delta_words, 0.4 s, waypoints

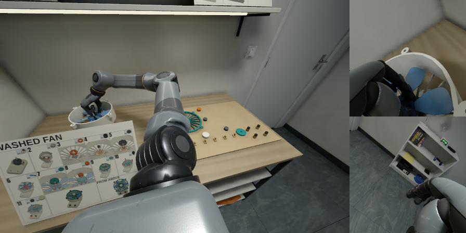R 439 285 -252, 0 100 0, 97 0 25, 96, tips 17 -13 122, 29 106 123, 6 107 125, -18 107 121. L -458 413 537, -3 100 5, 92 1 39, 5, tips 17 -31 123, 25 -61 125, 6 -44 66, -13 -42 58. Base. Head 76 40. Camera 552, 0 64 77, 100 0 0

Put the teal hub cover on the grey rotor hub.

R away 1 tipaway 0t500500500i500500500r500500500 L left 1 up 17 away 3t500500500i500500500m500500507r500502507 B500500500
